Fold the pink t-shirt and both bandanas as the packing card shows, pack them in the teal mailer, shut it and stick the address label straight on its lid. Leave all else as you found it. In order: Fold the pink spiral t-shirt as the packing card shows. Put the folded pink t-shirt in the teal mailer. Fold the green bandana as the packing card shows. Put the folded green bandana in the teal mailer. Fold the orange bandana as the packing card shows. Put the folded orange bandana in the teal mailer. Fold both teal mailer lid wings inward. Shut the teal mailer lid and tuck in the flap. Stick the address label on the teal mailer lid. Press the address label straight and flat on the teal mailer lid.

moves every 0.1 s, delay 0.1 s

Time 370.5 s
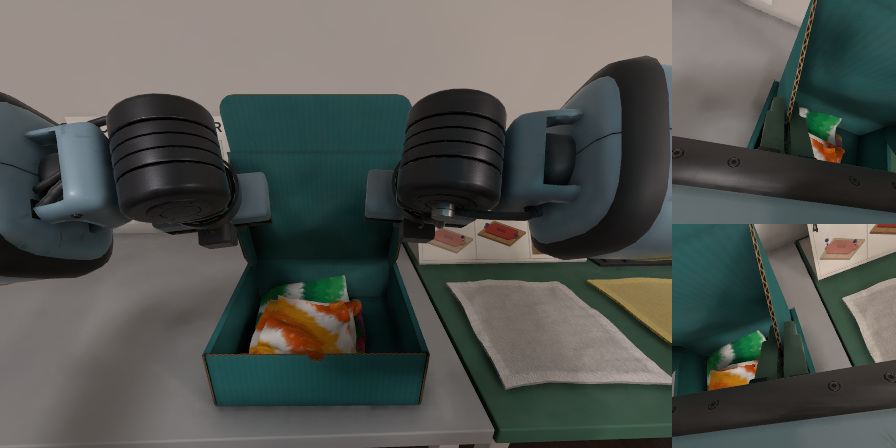C524 R525543350506557582599505490002e594520280 L465545347489557581598495517003e400529279 E500524

R498500506 L500500506 B495500500
B497500500
L501500502
R499500501
hold
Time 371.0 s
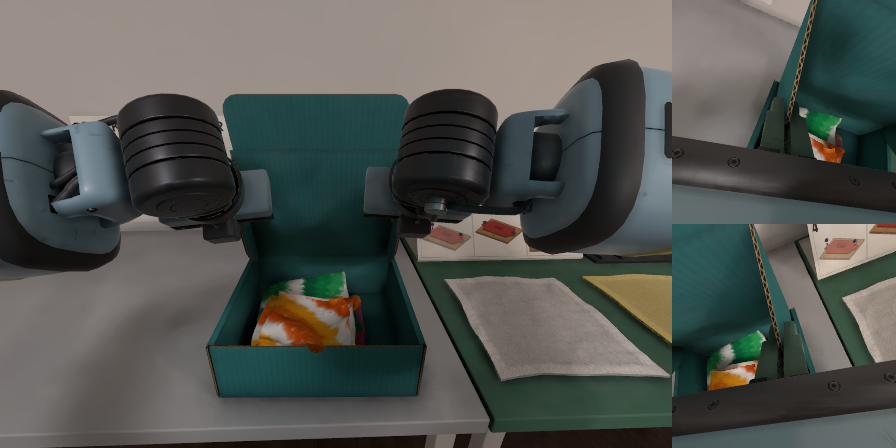C524 R525542352506557582599505489002e593520281 L465545349489557581598495517003e400530279 E500524

hold
R499503498503499500500 L500503498503501501500
R499506495505499500500 L500506495505501501500
R499507493507499500500 L501508493507500500500
R499508492508499500500 L501509493508500500500
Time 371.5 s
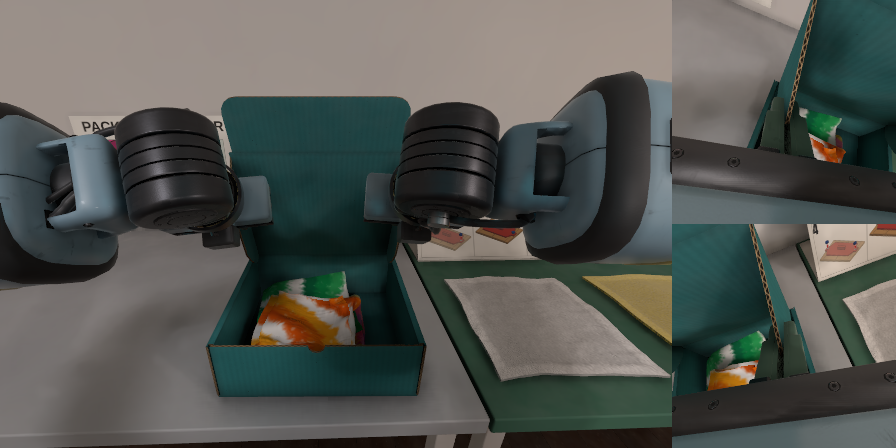C524 R525544350506553585599505490002e595521280 L465546347489553584598494516003e398531279 E500524

R499509491508499500500 L501510492508501501500
R499510491509499500500 L500511492509501501500
R499511491509499500500 L501512492509501501500
R499512491510499500500 L501513492510501501500
R499512492510499500500e502507502 L500513492510501501500e494509500
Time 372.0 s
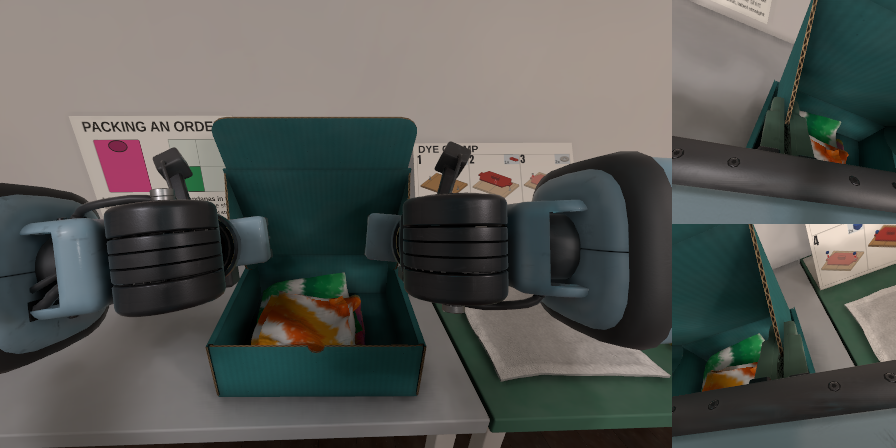C524 R525549346506538592599507491002e597525281 L465551343489538592599491515003e395537278 E500524

R499513492510498500500 L500514493510501501500e496508499
R499513493510498499500 L500514494510501501500e497511500
R499513493510498499500 L500514494510501502500
R499512494509498500500 L500514495510501502500
R498513494509498500500e494498502 L500514495509502502500
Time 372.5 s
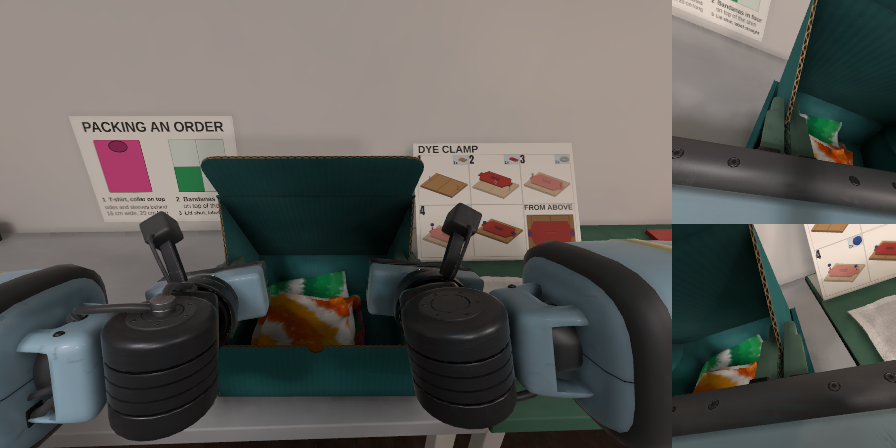C524 R525556342505519598600507494002e597531283 L465559339490520598599490512003e394543278 E500524

R495514494508497499500e479471499 L499514496509502502500
R497513495507497498500e468450494 L499513497508501502500
R499512496506497498500e462450492 L500511498507501502500
R502509498505498499500e463462492 L500509498506502502500
R501505499503499499500e476479495 L500506500
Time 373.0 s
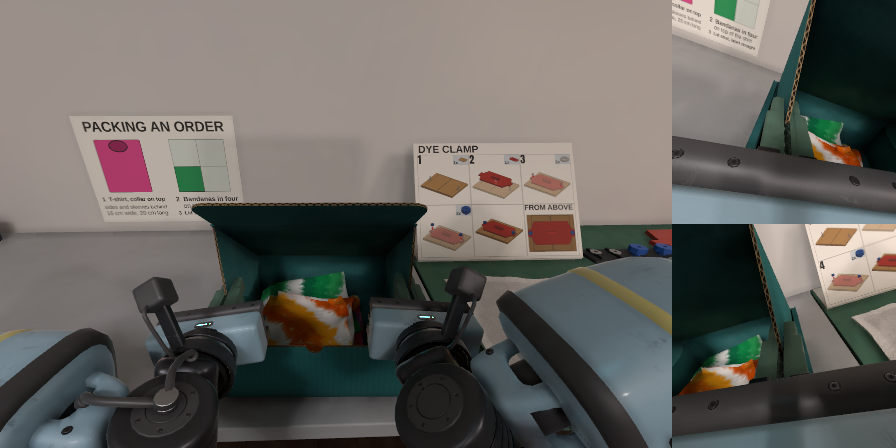C524 R525562339503503600600506497003e581511280 L464565337492503600599490509003e393549278 E500524

R501502500e492492497 L501502501
Re499498499
hold
hold
R499501500500499500510
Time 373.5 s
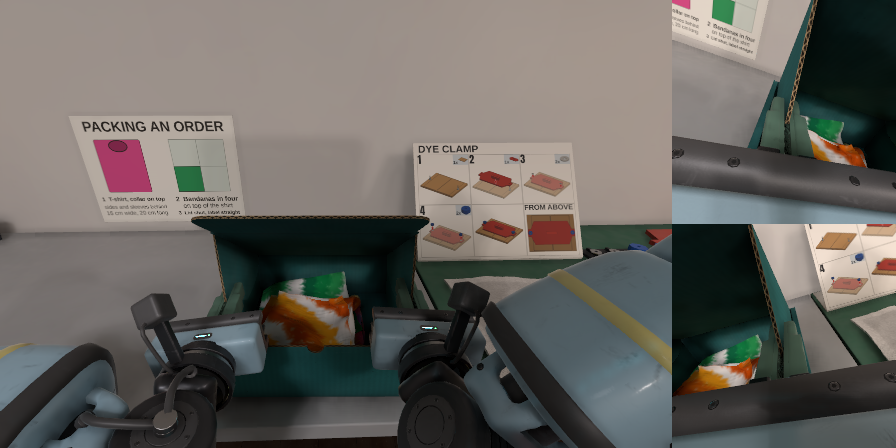C524 R526563339503502600600506497002e579509280 L464566337492502600599490508003e393550278 E500524

R499501499500499500519
R500500498
R500499497e504503501 L500501501500500501500
R500499495e505504501
R500500492
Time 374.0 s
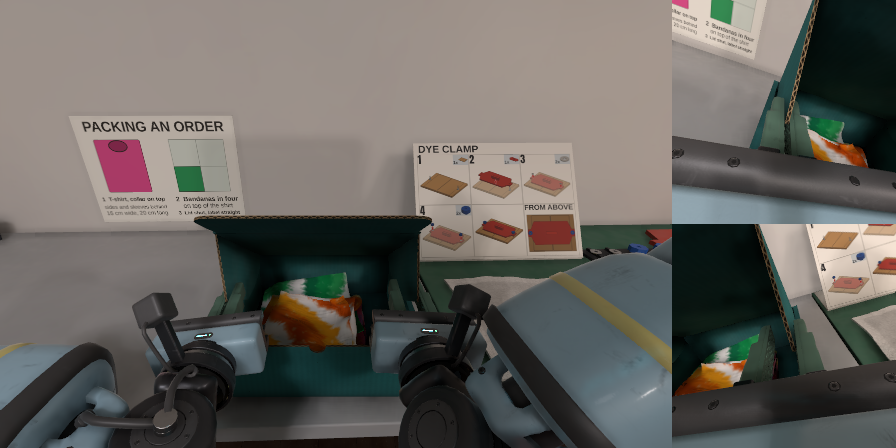C524 R526563338502502600600506498022e580510280 L465566337493502600599491507003e393550278 E500524

R500499487 L499500500
R501498484e504502500
R501498484
R501499485500500501503
R501499486500500500503
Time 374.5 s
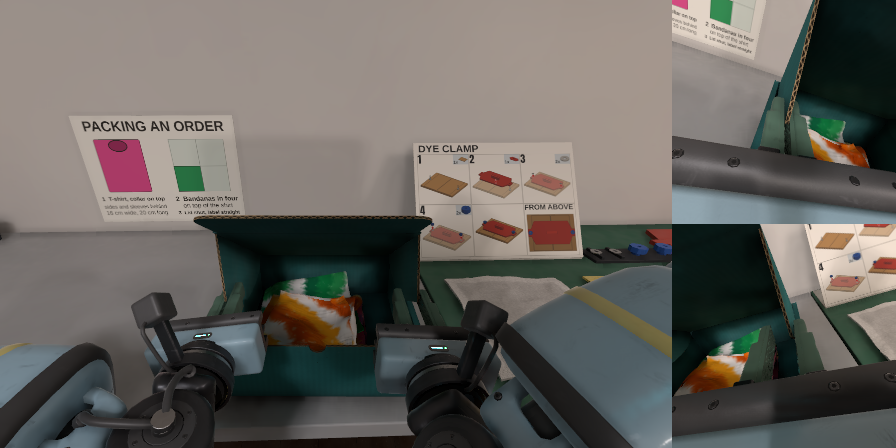C524 R526562330502502600600506498022e581511280 L464565337493502600599491507003e392549278 E500524

R503499489
R506497493498500499500
R510496495496500499500e518496493
R516493496493499498500e533499488
R521492496490498496503e546499481
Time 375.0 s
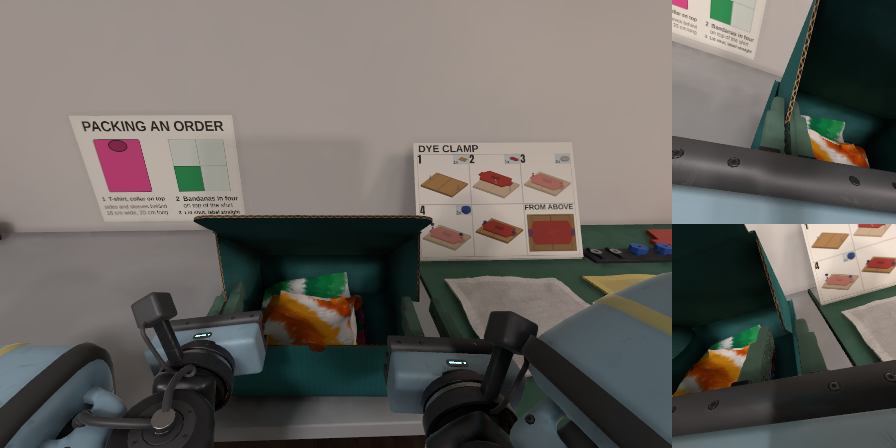C524 R529561326502506600600504498024e590509277 L464566337493502600599491507003e393549278 E500524

R525489496488498495500e553503475
R526487496487498494500e555507471
R525486497486497494500e550510469
R523486497485497493500e543510470
R517486498486497493500e529508477
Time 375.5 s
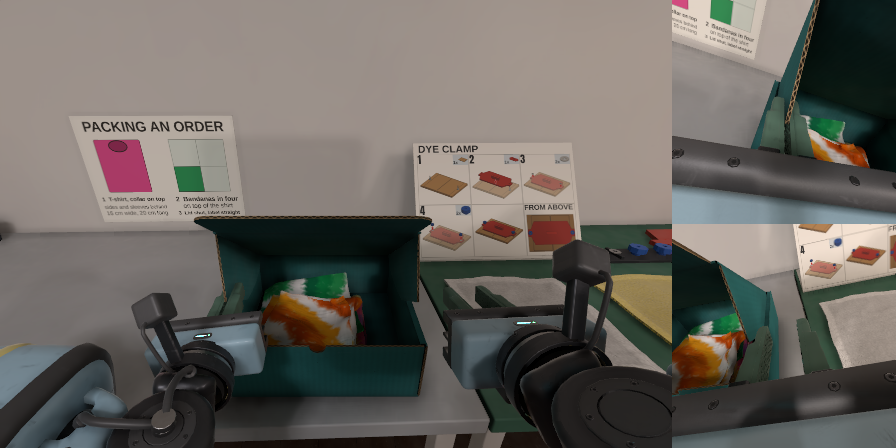C524 R542555323499530595600495503027e616513262 L464566337493502600599491507003e392549278 E500524

R511485499487496493504e519505483
R505484499488496493500e510502490
R501483499489495493500e505500494
R499481500490494492500e502499497
R498478501490492492500e500499499
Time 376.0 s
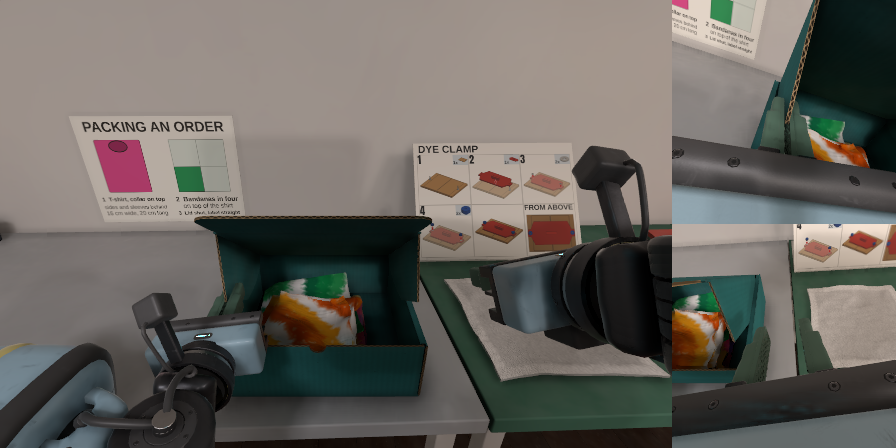C524 R546546322497551586598483513031e622514256 L464566337493502600599491507003e393549278 E500524

R497477501490491491500e499499502
R497476501490490491504e496498504
R496476501490489491500e493497506
R495477501490488490500e491499510
R495478501491487490500e490502513
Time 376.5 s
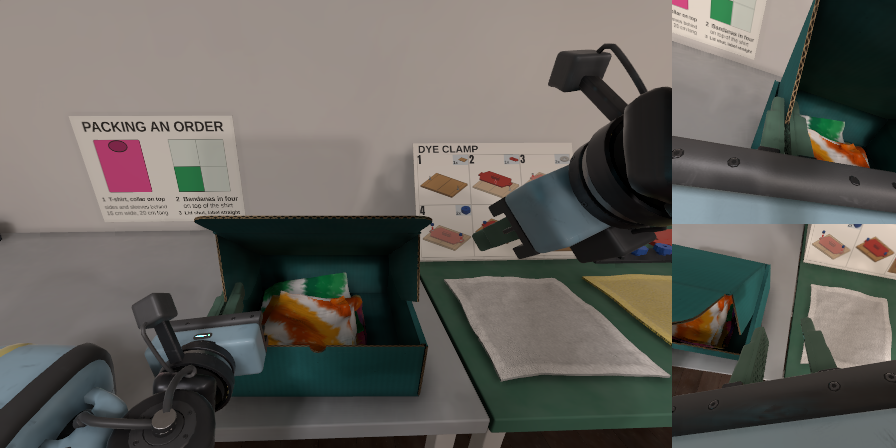C524 R544533322492568573589472535035e619513259 L464566337493502600599491507003e392549278 E500524

R495479501491486490503e487502515
R495481501491487491500e485502516
R494484501492487491500e483501516
R494489501493487491500e483498513
R493493501493488491500
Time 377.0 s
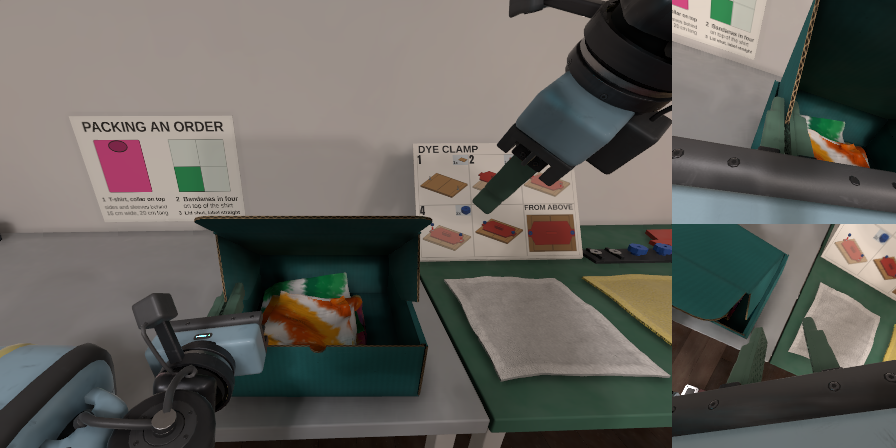C524 R541523322488580558571466561038e611514267 L464566337493502600599491507003e393549278 E500524

R490496501493488491500
R486497501493488491504
R481498502494488491500
R476499502494488491500
R471500502494488491500
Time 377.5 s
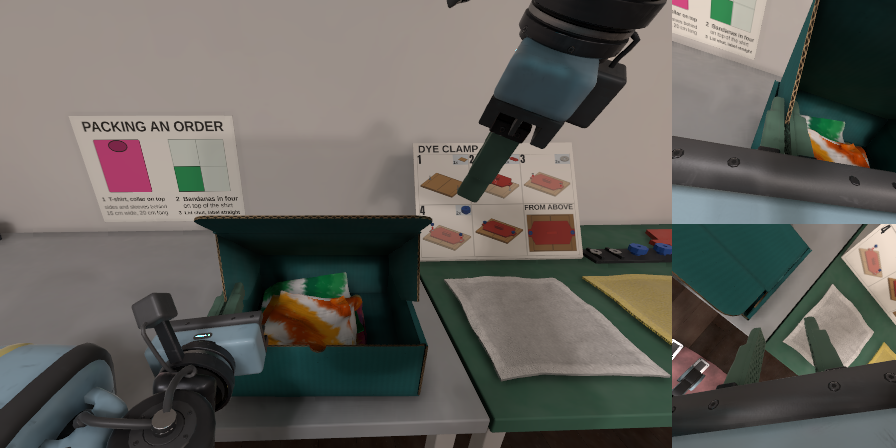C524 R534521323491589545549465580042e598509273 L464566337493502600599491507003e392549278 E500524

R468500503495488491500
R467500504495488492500
R468500504495488493503
R470500504495489494500
R473500505496490494500
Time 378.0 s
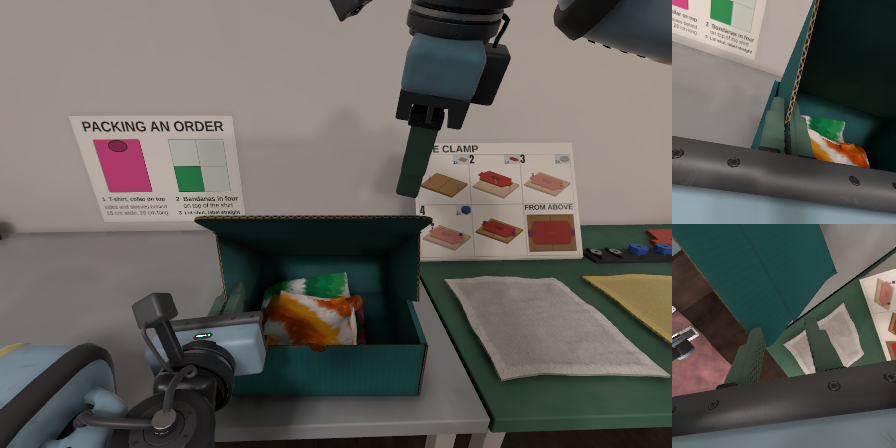C524 R517521325496594534524468592046e578506278 L464566337493502600599491507003e393549278 E500524

R475503508497490495500
R477507510497491496500
R478512513496491496500
R479514515497492497500
R482513514498494497500
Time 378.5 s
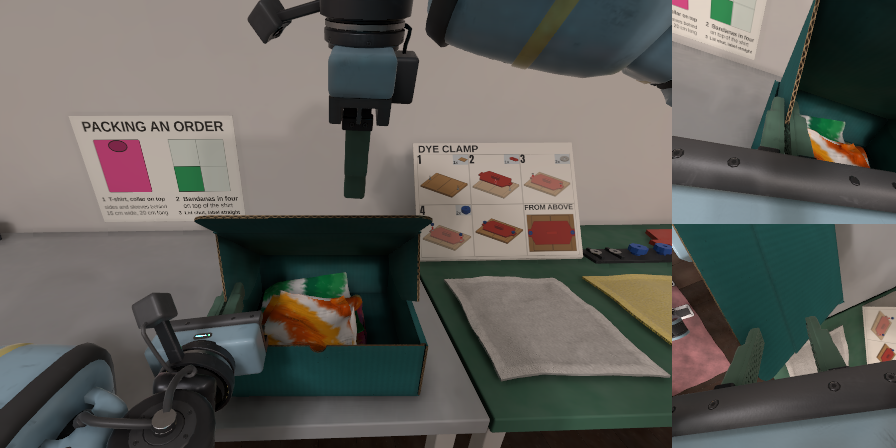C524 R504524330499597526505474596045e561507280 L464566337493502600599491507003e393549278 E500524

R487510511498495498500
R493505506499497499500
hold
hold
hold
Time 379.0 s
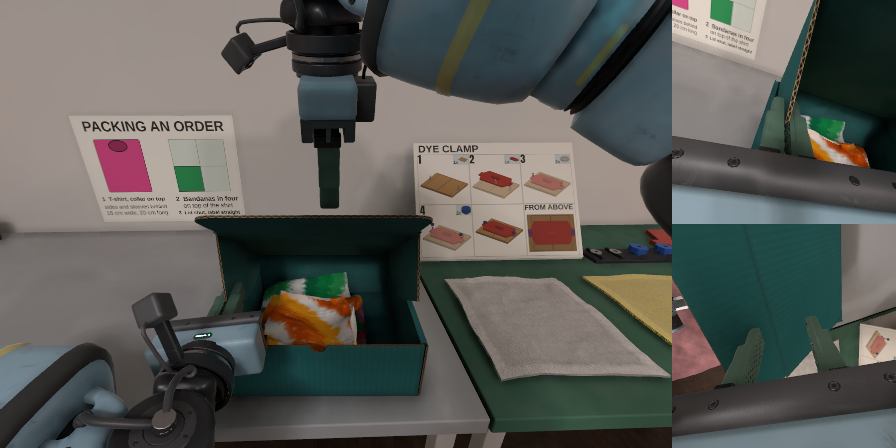C524 R499527334500597524499476597045e555509280 L464566337493502600599491507003e393549278 E500524

hold
hold
R501504498
R503509495
R503513491
R501515489501500500500
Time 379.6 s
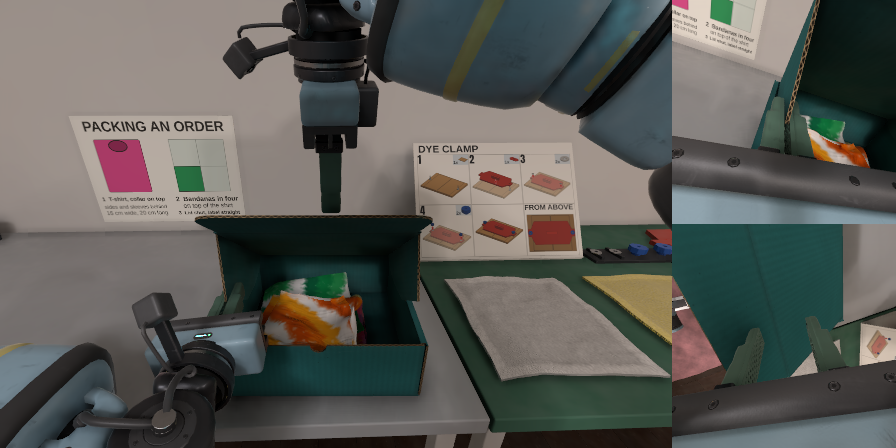C524 R500530332500597524499476597045e559510281 L464566337493502600599491507003e392549278 E500524

R500512491
R500508495501500500500
R499507497501500500500 L500499501
R499508498502500500500
R500510499
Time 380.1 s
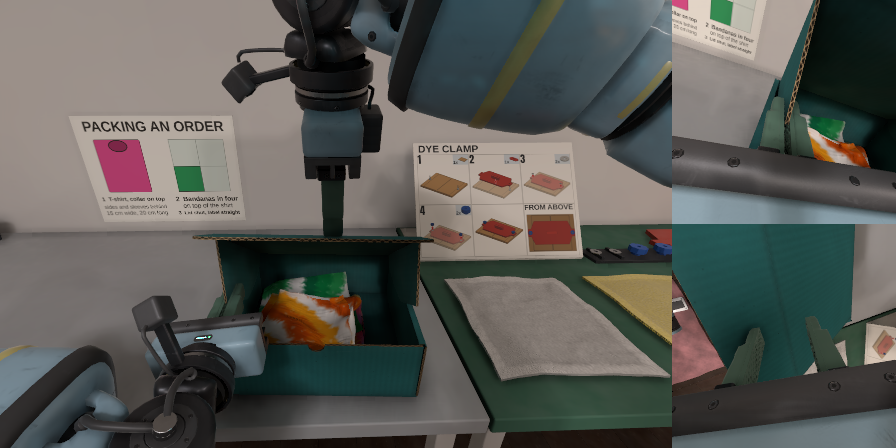C524 R500534329500596527499473596045e564511282 L464566337493501600599491507003e393550278 E500524

R500511500502499500500
R499512501
R499512502502500500500
R500511504503501500500
R500511505503501500500
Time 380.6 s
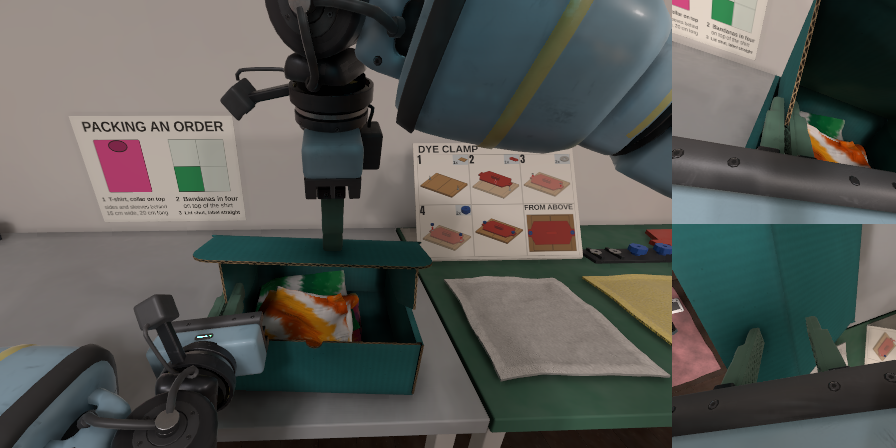C524 R500538328500596529498471596046e566513283 L464566337492502600599491508003e393550278 E500524

R500511505503500500500
R500511506503500500500e504502501
R500510507503500500500e503502501
R500509507503500500500e502502501
R500509508503501500500
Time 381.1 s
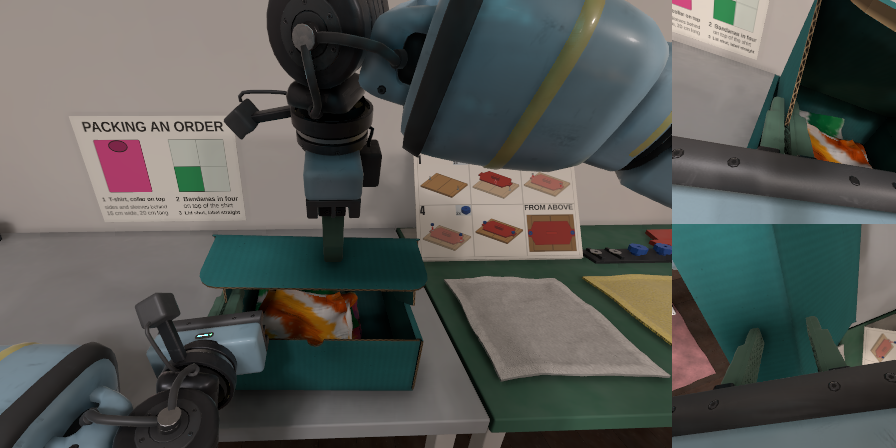C524 R500542330499594533498467594046e568514284 L464566337491502600599492509003e393550278 E500524

R500508508503501500500
R500507508
R500507508502500500500
R499506508503500500500
R499505507
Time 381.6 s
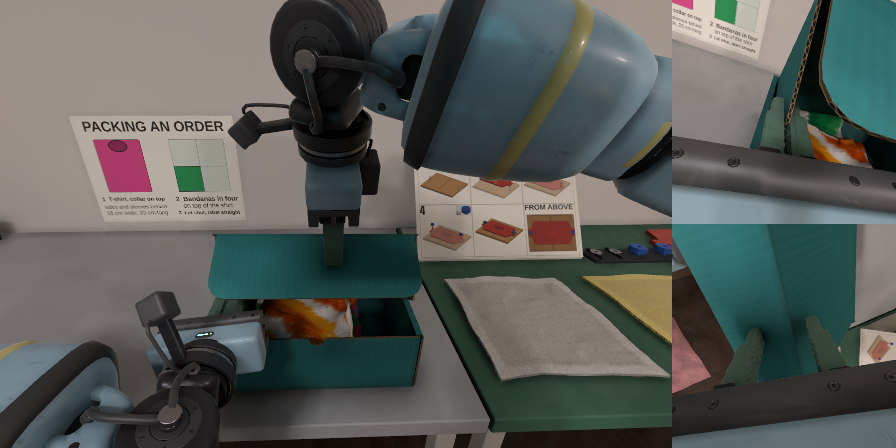C524 R500544332499593536498464593046e568515284 L464566337491503600599492509003e393550278 E500524

hold
R500503504
hold
hold
hold
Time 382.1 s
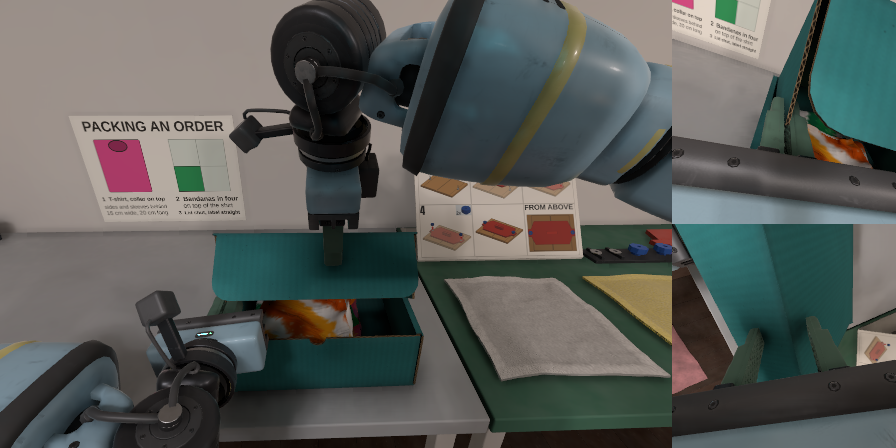C524 R500544333499593537498463593046e568515284 L464566337491503600599492509003e393549278 E500524

hold
R499502501501500500503
R499501500501499500506
R499500499
R498500498501499500504
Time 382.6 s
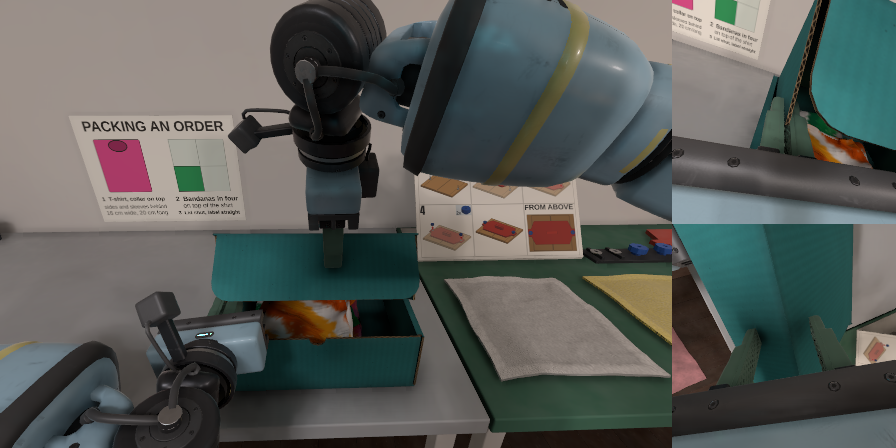C524 R500544333499593537497463593052e568515284 L464566337491503600599492509003e393549278 E500524

R497500497501498500500
R497499497500499500503
R495499497
R493498496500500501504
R490498495
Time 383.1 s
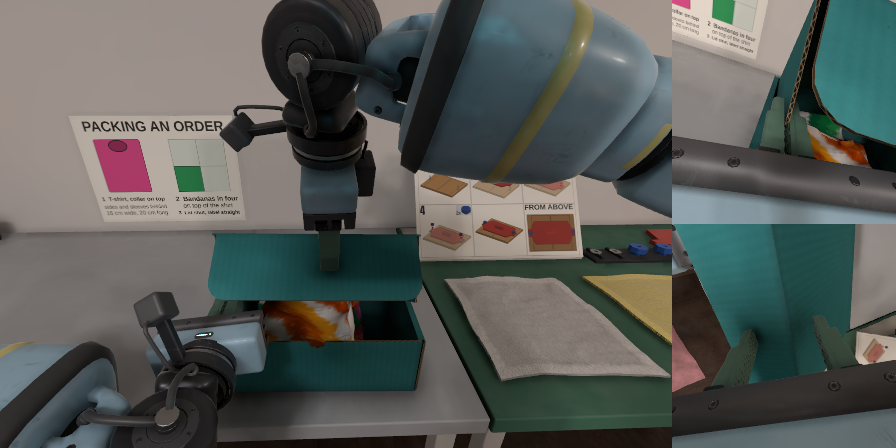C524 R498543331499593537496463593063e567514284 L464566337492503600599491508003e393549278 E500524

R488498495501500500503
R486498495
R486498496500500500504
R488498497500500501500
R491499497
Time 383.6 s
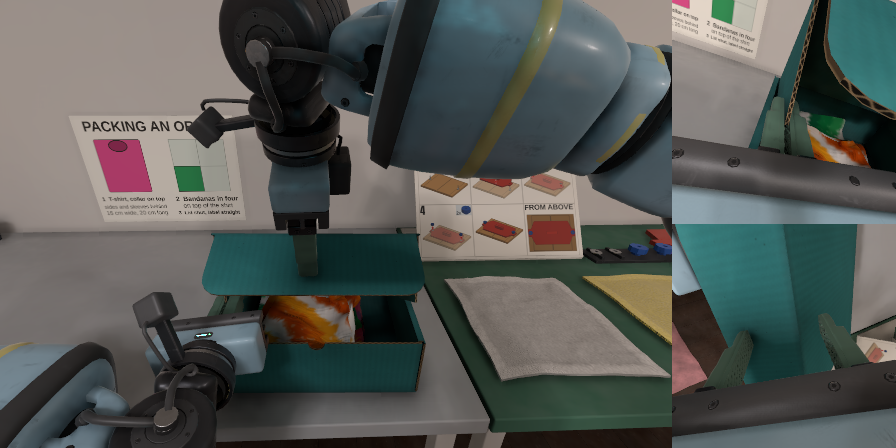C524 R492542328499593537495463593070e562513283 L464566337493502600599491508003e393549278 E500524

hold
hold
hold
hold
hold
R499501500501501500500 L500499499501501501500
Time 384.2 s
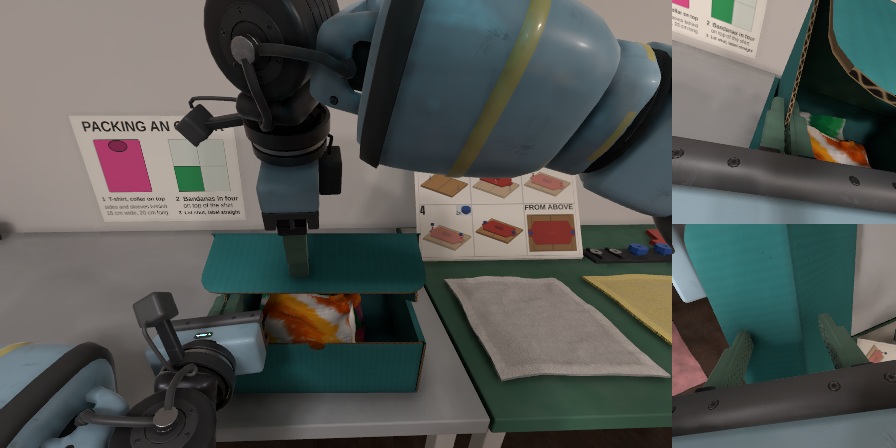C524 R491542328498593537496463593070e561513283 L464566337493502600599491507003e393549278 E500524

R499503500502503500500 L499500499501501502500
R499504501 L498500499500502503500
R499505502502501500500 L498499500500503504500
R499506503502500501500 L498499500501503504500
R500506503503500501500 L498499499501503504500
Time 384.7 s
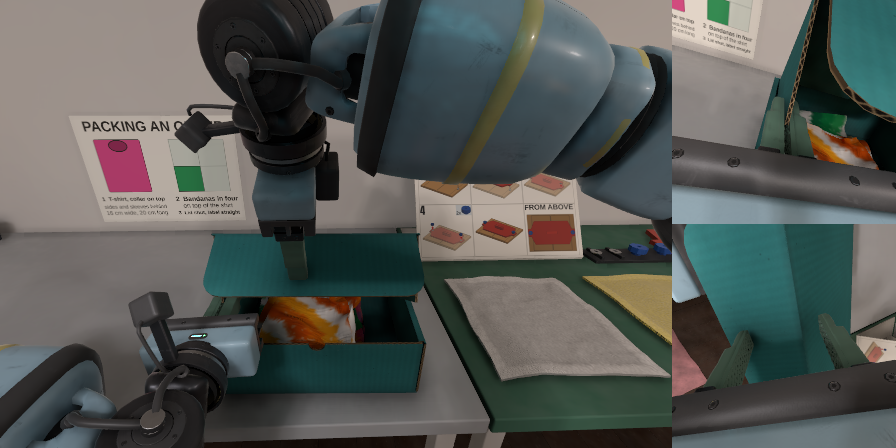C524 R490543328499592540498460592070e561513283 L463566337496502600600496504003e390549276 E500524

R500505504503500500500 L498499499500503504500
R500505504503500500500 L498499500500503503500
R499506505503500500500 L498499500501503503500
R499507505503500500500 L498499499501502503500
R500506506 L498499499501502503500e497494497
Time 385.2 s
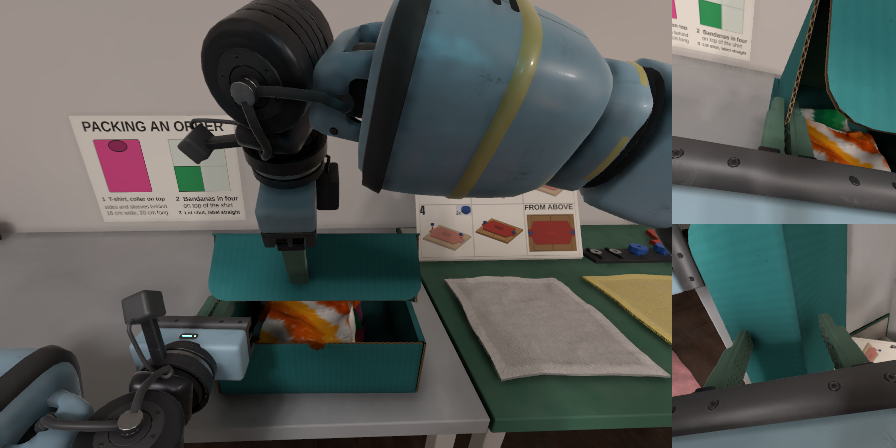C524 R490545330500589545498455589070e562514284 L462566337500503600600503499003e387548274 E500524

R500506507 L499499500501502503500
R501507508 L499499500
R500507508
R500506508
R501505508
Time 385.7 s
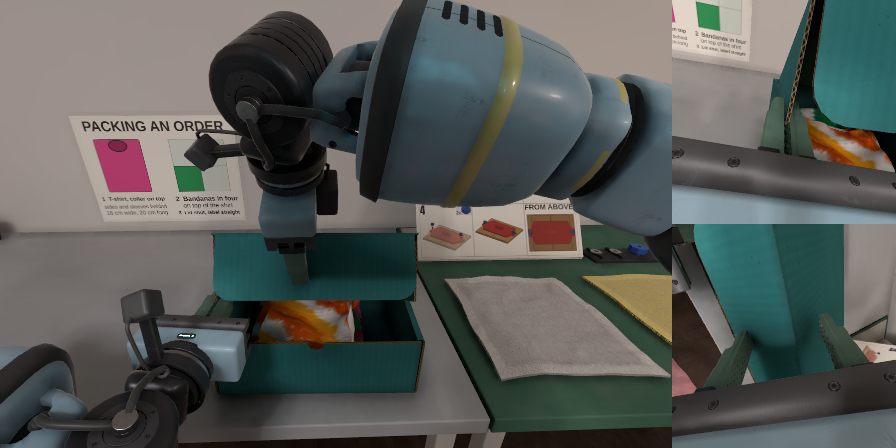C524 R490547333499589545498455589070e561516284 L462566337501503600600505498003e386546273 E500524

R501505509
R501504509
R501504509
R501503509
R501503509
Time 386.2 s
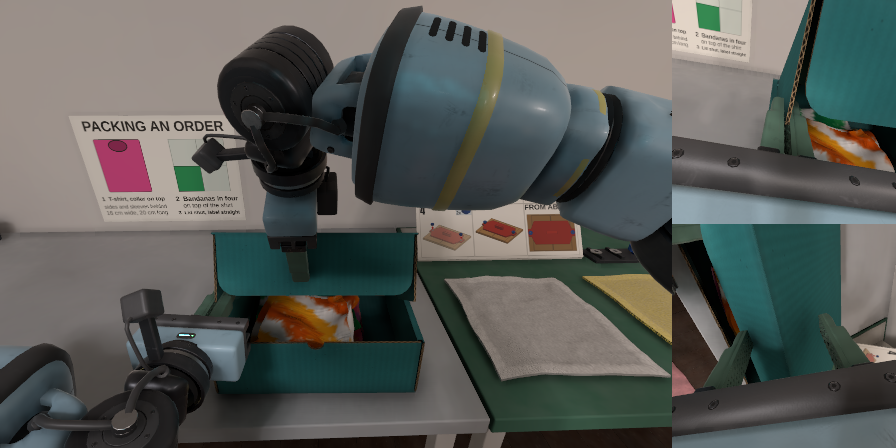C524 R490549337499589545498455589070e560517285 L462566337501502600600505498003e386546273 E500524

R501502509
R501501509
R501501509
R501501508
R501500507
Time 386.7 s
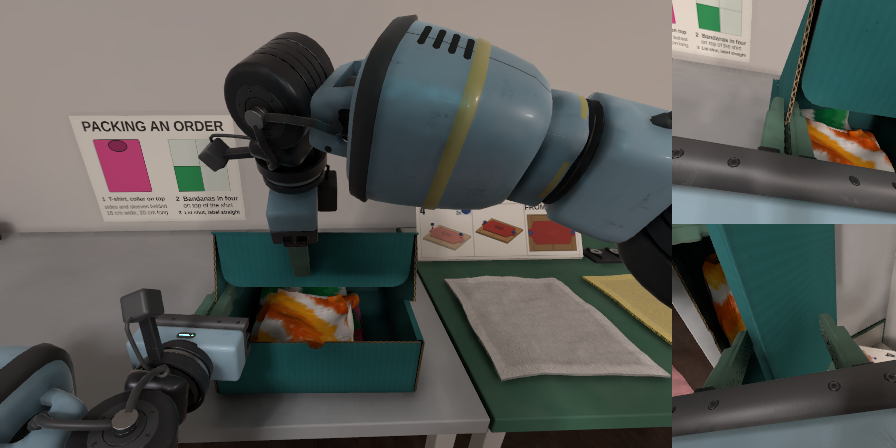C524 R490549341499590545498455589070e558518285 L462566337501502600600505499003e386546273 E500524

R501500507
R501500507
hold
hold
hold
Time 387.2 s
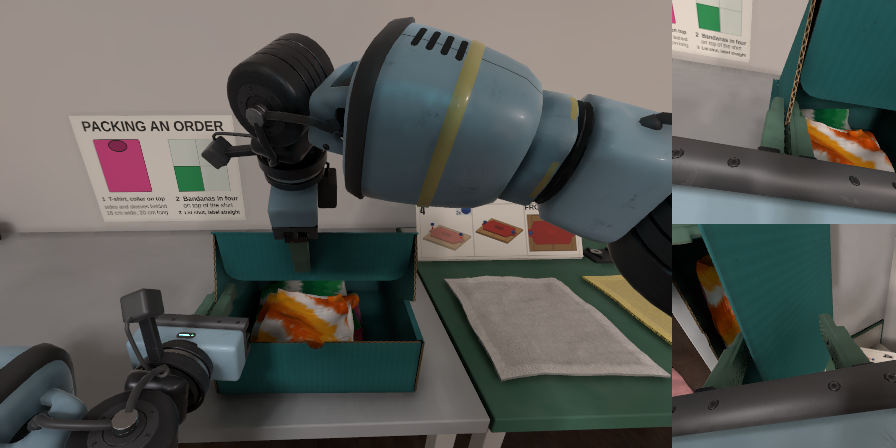C524 R490549342499590545498455589071e557518285 L462566337501502600600505499003e386546273 E500524

R500501500500500500500
R500502498
R500502496499500500500
R501501494498500500500
R501501493498500500500
R501500492498500500500
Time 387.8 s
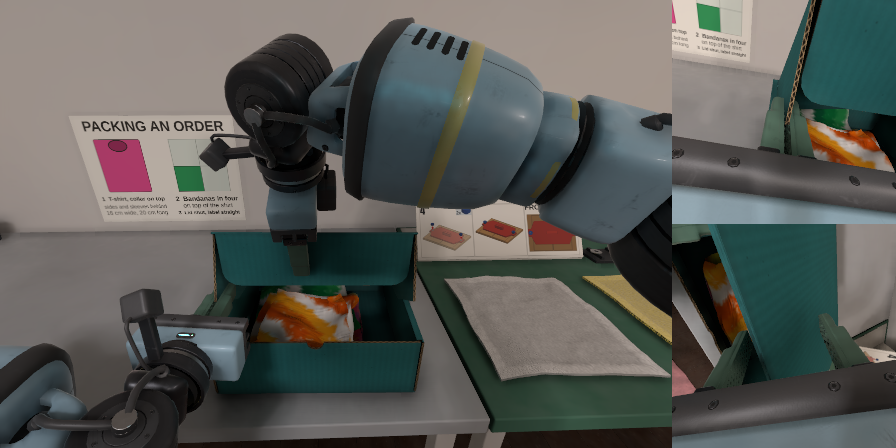C524 R490549340499591542498458591070e558518285 L461566337501502600600505499003e386546273 E500524

R501499492498500500500
R501499492498500500500
R501498492497500500500
R501498493
R500498494498500500500
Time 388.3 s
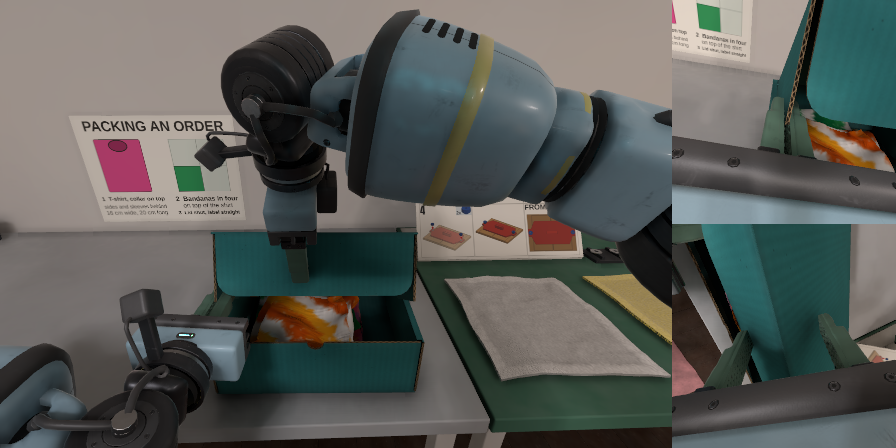C524 R490549335499593537498463593070e558517285 L461566337501502600600505499003e386546273 E500524

R500498494
R500498497499500500500
hold
hold
hold
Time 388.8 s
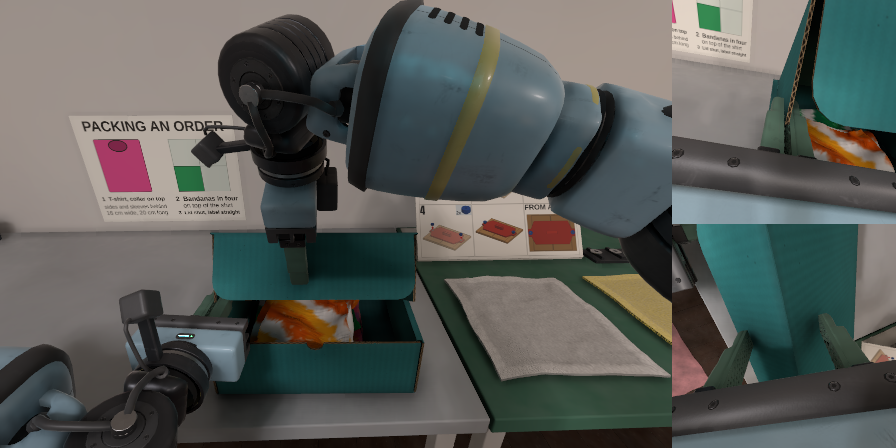C524 R490548333499593536498464593070e558517285 L461566337501502600600505499003e386546273 E500524

R500501501500500500500 L501499499500502500490
R500502502499500500500
R500503503498500500500
R500503504497500500500 L501500499500501501500
R500503505497500500500
R499503504498500500500
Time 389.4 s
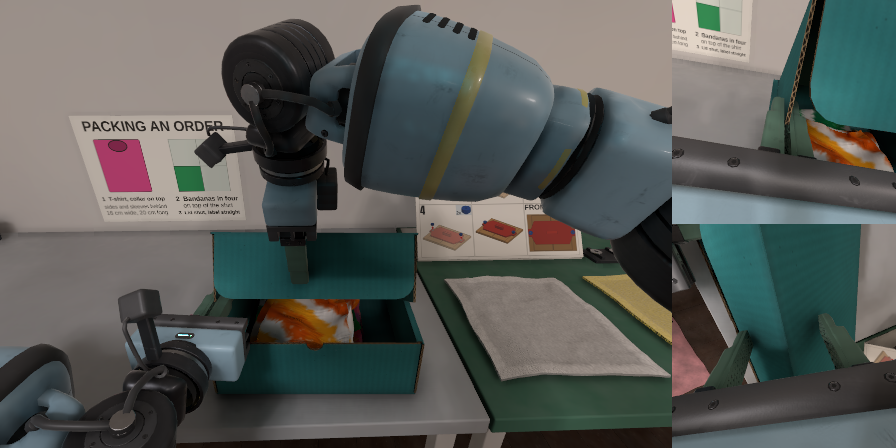C524 R490549335499595532498468595070e557518285 L461566337501502600600505498003e386546273 E500524

R499503503499500500500
R499502502 L500500499501501501510
R500501502500500500500 L501500499501501501506
R500501501
hold
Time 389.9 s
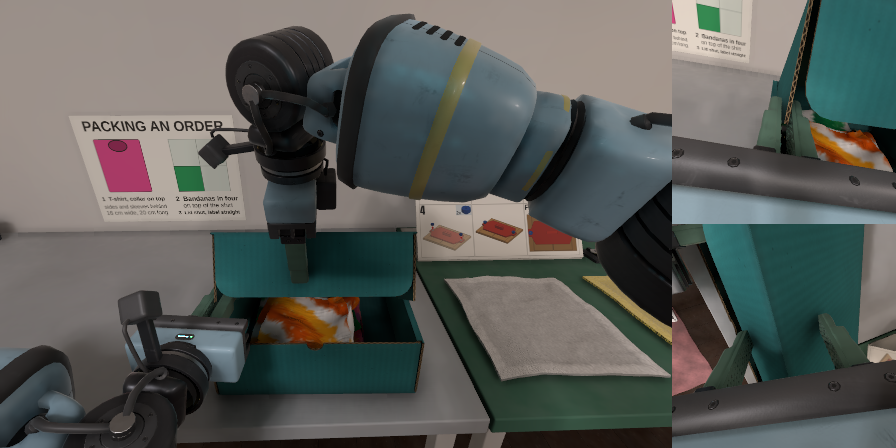C524 R490550336500595530498470595070e555519285 L462566336502501600600505498007e386546273 E500524

L499500501500501500509
R500500501500500500497
R500500501500500500496
R500501500500500500490
R500501500500500500503
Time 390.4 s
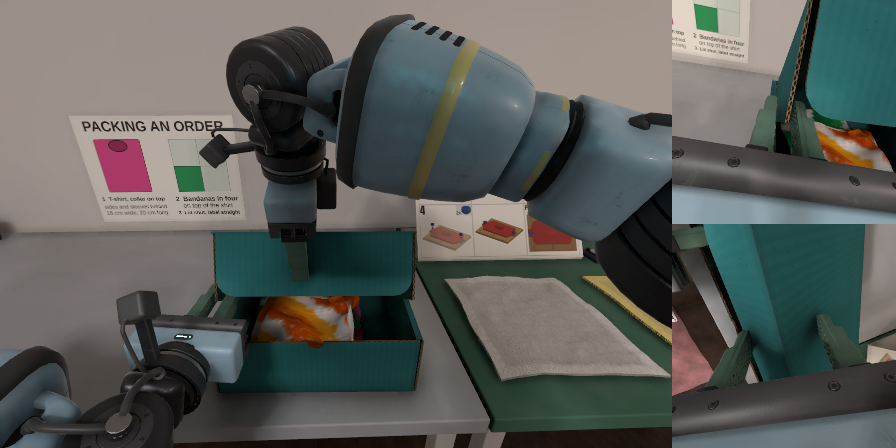C524 R490550336500595530498470595062e555519285 L461566337503501600600505497016e386546273 E500524

L500500498499500500500
L500501495498500500500
L500501492497501500500
L499501490497501500500
L499500488496501500500
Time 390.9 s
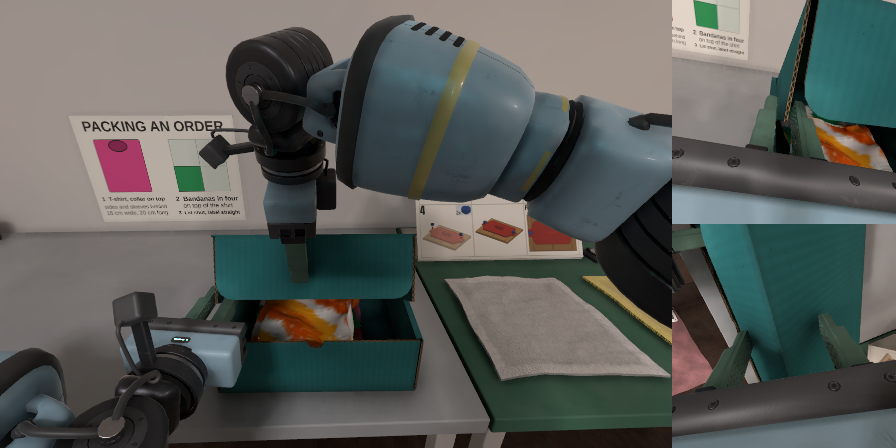C524 R490550336500595530498470595070e555519285 L462566334504505600600505496016e384546272 E500524

L500500486495502501500
L500500486494502501500
L500501488494502500500e495492495
L499501491494503500500
L499501493493503501500
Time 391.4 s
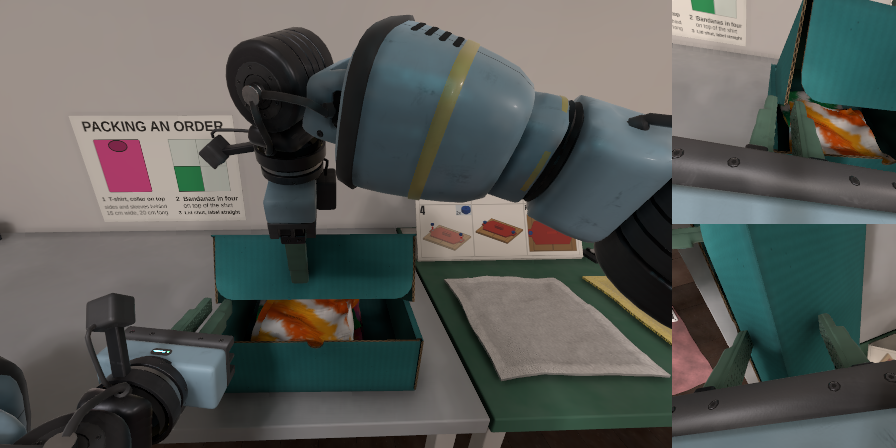C524 R490550336500595530498470595070e555519285 L461566327507514599600505492016e381543269 E500524

L498500496493504501500
L496500498492506501500
L493500499491508502500
L491500498491509502500
L490500499491510502500
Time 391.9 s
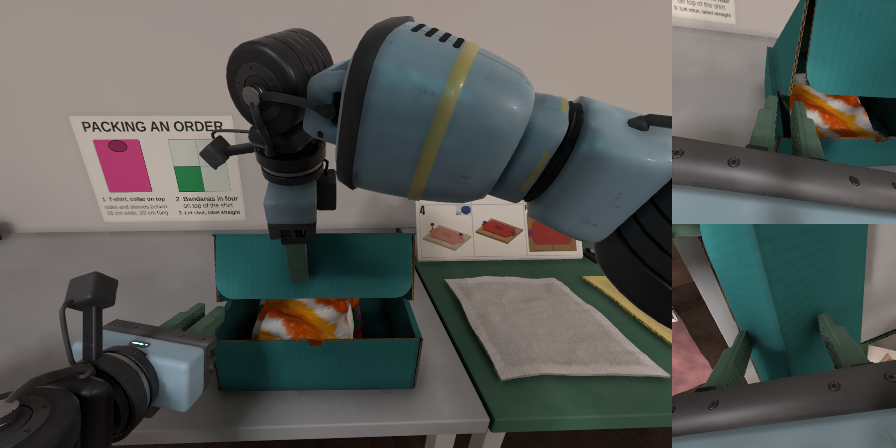C524 R490550336500595530498470595070e555519285 L459566325517529594598506480016e373540259 E500524

L490500499491510502500
L492500499492509502500
L494499499494506501500
L496499499497503500500
hold
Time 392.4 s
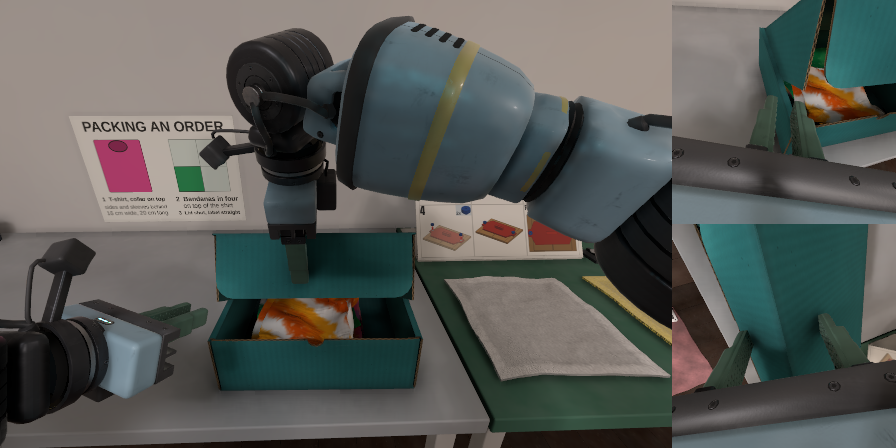C524 R490550336500595530498470595070e555519285 L455566324529542586594505465016e366538249 E500524

hold
hold
L502502501500500499496
L504504501499499498493
L505505501499499498500e505496506
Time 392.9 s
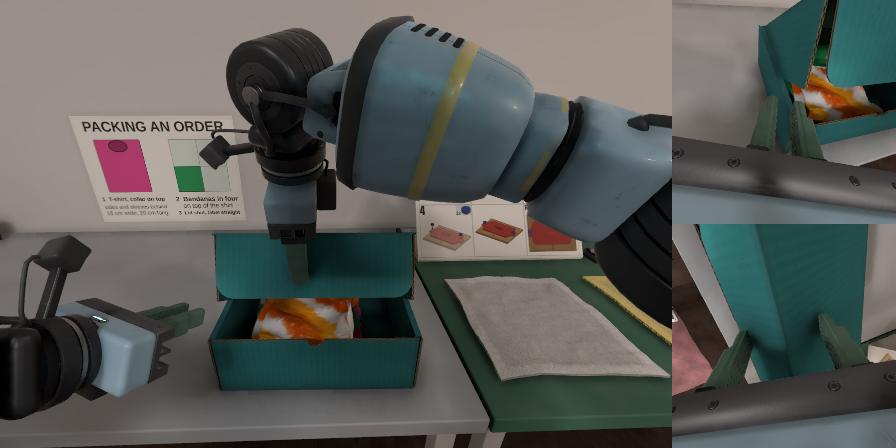C524 R490550336500595530498470595070e555519286 L455567324530542586594504465008e367539250 E500524

L506505501499499497500e506499507
L506505502499498497500e505501508
L506507502499498497492
L505506502499499498500
L503505501499499498500
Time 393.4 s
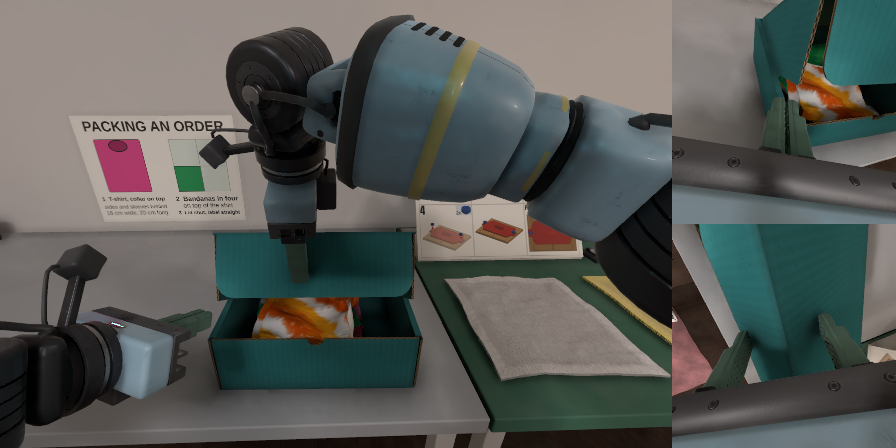C524 R490550336500595530498470595070e555519285 L458570325530542586595499468000e369538254 E500524

R500500500500500500497 L501506501
R500500500500500500496 L501507501
L500506501
R500501500500500500503 L500505501
L500505501
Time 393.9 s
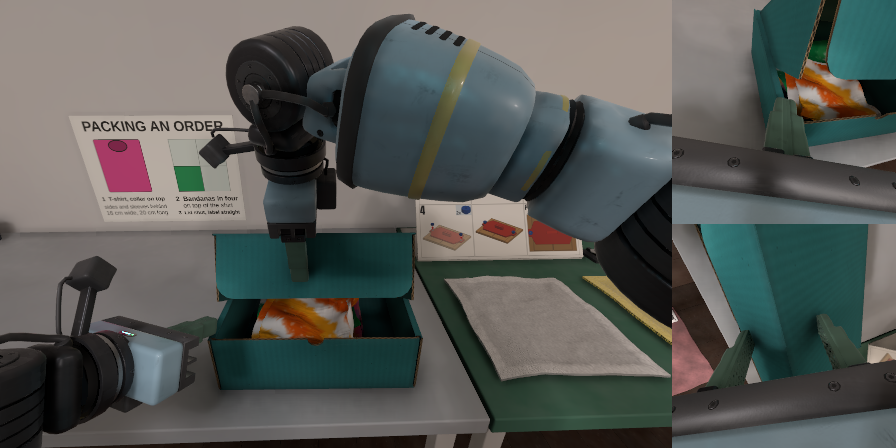C524 R490550336500595530498470595069e555519285 L459572326530542586595497468000e370540255 E500524

L500505501
hold
L500505500
hold
hold
R500503502502499500500
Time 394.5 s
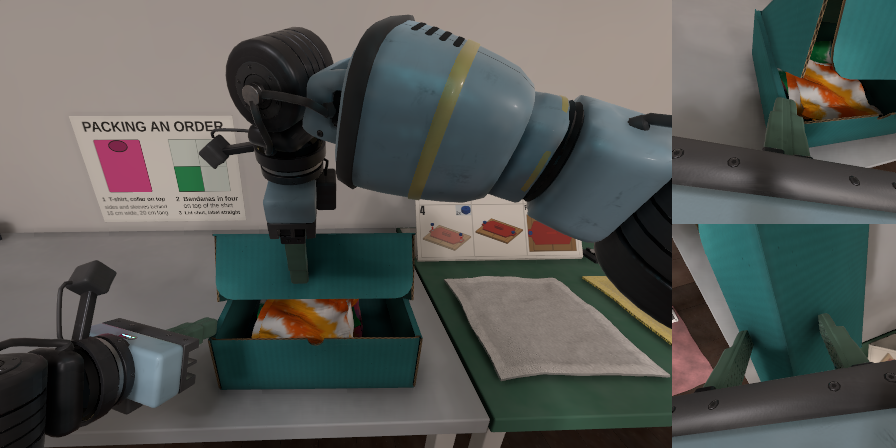C524 R490550336500595530498470595070e555519286 L459573326530541586595497468000e369541255 E500524

R499505502503499500500
R499507502503499500500
R499508501504500500500
R500510501505500500500
R500510501504500501497
